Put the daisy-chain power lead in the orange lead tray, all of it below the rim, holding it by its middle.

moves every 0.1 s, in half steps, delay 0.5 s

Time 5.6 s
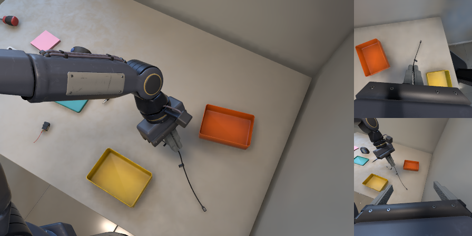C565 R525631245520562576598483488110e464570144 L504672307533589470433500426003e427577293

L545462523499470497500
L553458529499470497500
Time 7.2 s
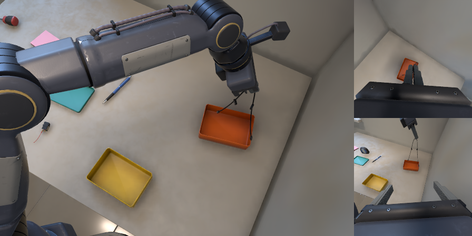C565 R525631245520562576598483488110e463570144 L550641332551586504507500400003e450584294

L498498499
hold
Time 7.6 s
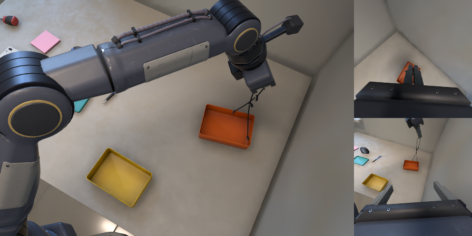C565 R525631245520562576598483488110e463570144 L554641335551586510520500402003e454586293

hold
hold
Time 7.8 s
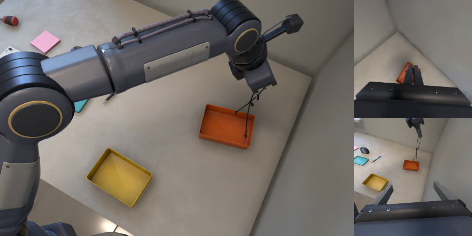C565 R525631245520562576598483488110e463570144 L554641335551585510521500402003e454586293

hold
hold
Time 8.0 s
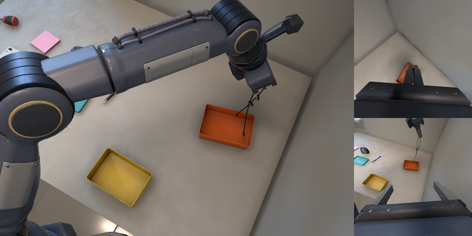C565 R525631245520562576598483488110e463570144 L554641335551585510520500402003e454586293

hold
hold
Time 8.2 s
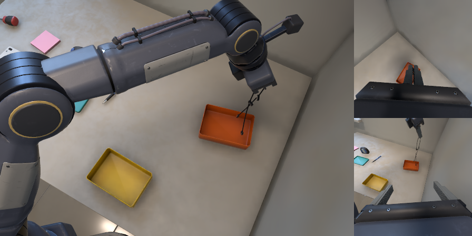C565 R525631245520562576598483488110e463570144 L554641335551585510520500402003e454586293

hold
L497512501
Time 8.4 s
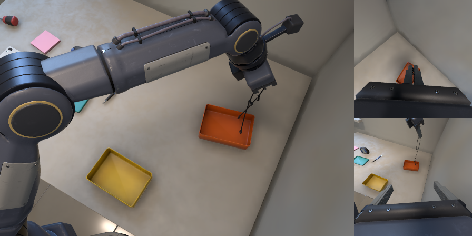C565 R525631245520562576598483488110e463570144 L554641335551585510520500402003e454586293

L493528503
L485550514
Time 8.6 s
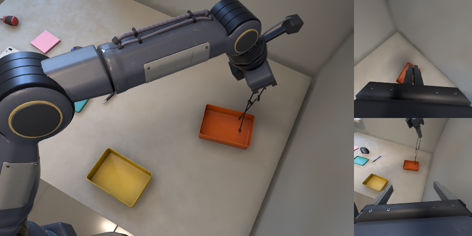C565 R525631245520562576598483488110e463570144 L554641335551585510520500402003e454586293

L476562527
L462566542
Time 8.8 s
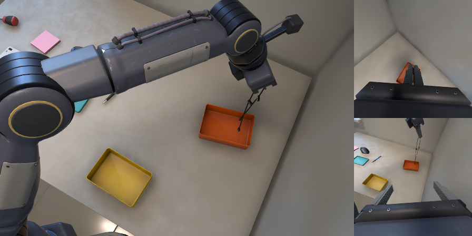C565 R525631245520562576598483488110e463570144 L554641335551585510520500402003e454586293

L448562551
L436556548
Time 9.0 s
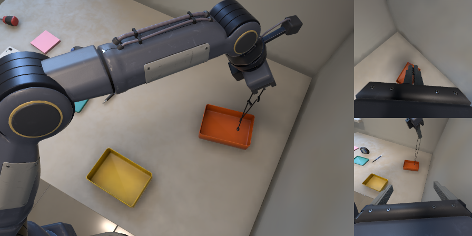C565 R525631245520562576598483488110e463570144 L554644335551585510520500402003e454586294

L430556532
L431560506e460494516
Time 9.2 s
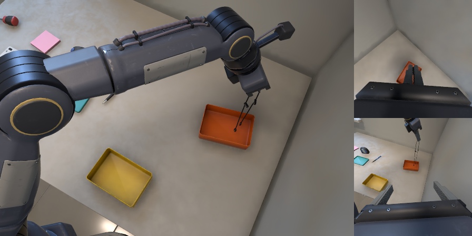C565 R525631245520562576598483488110e463570144 L552650338551585510520500402003e453587295

L437562479502500501500
L455562452
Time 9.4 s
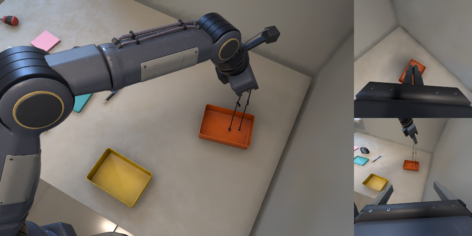C565 R525631245520562576598483488110e463570144 L547657343551585510520500402003e451588298

L479560432
L504556420
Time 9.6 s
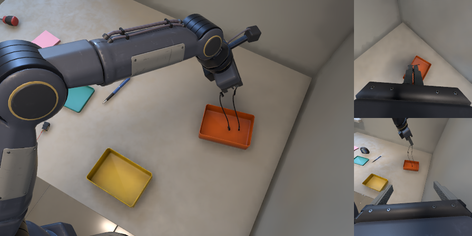C565 R525631245520562576598483488110e463570144 L540663347551585510520500402003e448588300

L523552417
L539550415
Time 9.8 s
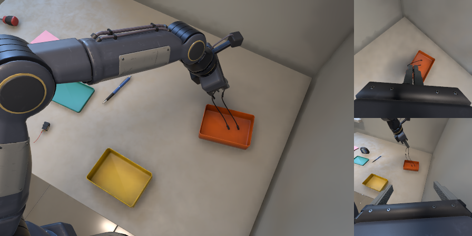C565 R524631245520562576598483488110e463570144 L533670346551585511520500402003e443586301

L548550424e569512467
L556552444e580522465
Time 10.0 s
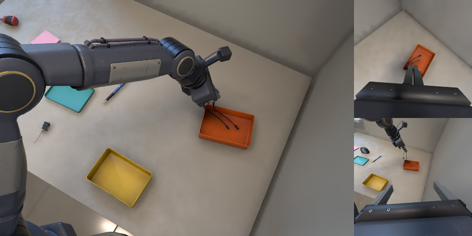C565 R524631245520562576598483488110e463570144 L531676340551585511520500402003e443585300

L563554465e583536474
L562552499e572550498
